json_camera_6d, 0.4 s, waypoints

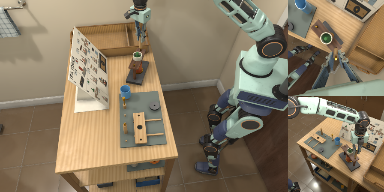R -19 -336 1207, 0 61 79, -76 -51 40, 18. Base. Camera 969, 0 -61 -79
{"arm": {"position": [-0.019, -0.336, 1.207], "rotation": [-0.646, 0.602, -0.470, -0.763, -0.510, 0.397], "gripper": 0.018}, "base": [0.000, 0.000, 0.000]}

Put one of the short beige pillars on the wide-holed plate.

{"arm": {"position": [-0.019, -0.334, 1.209], "rotation": [-0.646, 0.602, -0.469, -0.763, -0.512, 0.394], "gripper": 0.012}, "base": [0.000, 0.000, 0.000]}
